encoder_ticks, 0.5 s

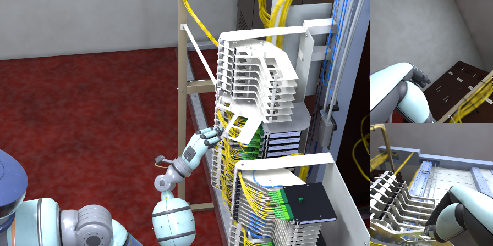R joints -16 37 36 136 -57 -60 73, 349 -617 1090, 47 -88 -3, -14 -11 98, 0, tips 15 41 124, 17 53 125, 6 44 68, -10 41 60. L joints 41 35 -10 131 -127 49 -83, 513 113 1167, 21 -98 5, -96 -22 -20, 96, tips 15 12 123, 21 -106 124, 4 -106 125, -13 -107 122. Torso joints 275. Camera -992 -296 2306, 75 -12 -65, -15 -99 1
1870,2472,2462,3596,1395,1364,2880,0,15,41,124,17,53,125,6,44,68,-10,41,60,2510,2451,1932,3538,604,2607,1099,96,15,12,123,21,-106,124,4,-106,125,-13,-107,122,275

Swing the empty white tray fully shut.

1848,2499,2575,3454,1423,1484,2981,0,15,44,123,17,50,124,6,44,68,-10,42,60,2508,2451,1932,3538,604,2606,1099,96,15,12,123,21,-106,124,4,-106,125,-13,-107,122,275
